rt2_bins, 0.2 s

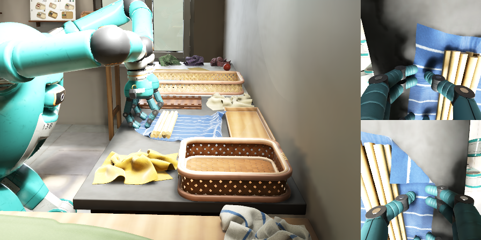R 433 -17 17, 7 0 -100, -100 6 -7, 15, tips 0 -17 145, 12 15 145, -12 15 145. L 441 95 16, 6 0 -100, 100 -6 6, 10, tips 0 14 144, 12 -13 144, -12 -13 144. Base. Camera 609 -1269 391, -4 96 -27, 100 4 0

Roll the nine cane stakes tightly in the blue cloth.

0 128 128 128 128 128 128 211 128 128 128 128 129 129 128 129 129 128 128 128 128 128 128 212 128 131 129 128 126 129 128 125 129 128 128 128
